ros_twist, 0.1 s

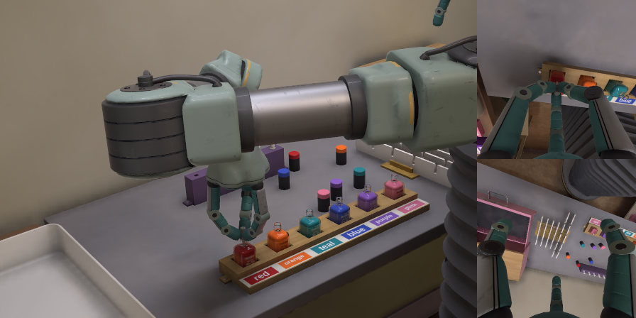R 433 -129 300, 0 0 -100, 0 100 0, 142, tips 0 -82 147, 71 41 147, -71 41 147. L 343 395 75, 0 0 -100, 78 -63 0, 5, tips 0 11 145, 9 -5 145, -10 -6 145. Base. Camera -531 749 616, 85 -34 -41, -40 -91 -6

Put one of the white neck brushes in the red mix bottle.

right_twist: {linear: {x: 0.000, y: 0.000, z: 0.000}, angular: {x: 0.00, y: 0.00, z: 0.00}}
right_gripper: {position: 0.142}
right_thumb: {thumb_x: 0.000, thumb_y: 0.000, thumb_z: 0.000}
right_index: {index_x: 0.000, index_y: 0.000, index_z: 0.000}
right_middle: {middle_x: 0.000, middle_y: 0.000, middle_z: 0.000}
left_twist: {linear: {x: -0.005, y: 0.006, z: 0.024}, angular: {x: 0.00, y: 0.00, z: 0.00}}
left_gripper: {position: 0.009}
left_thumb: {thumb_x: 0.000, thumb_y: 0.000, thumb_z: 0.000}
left_index: {index_x: 0.015, index_y: -0.003, index_z: 0.003}
left_middle: {middle_x: -0.016, middle_y: -0.003, middle_z: 0.002}
cmd_vel: {linear: {x: 0.000, y: 0.000}, angular: {z: 0.00}}
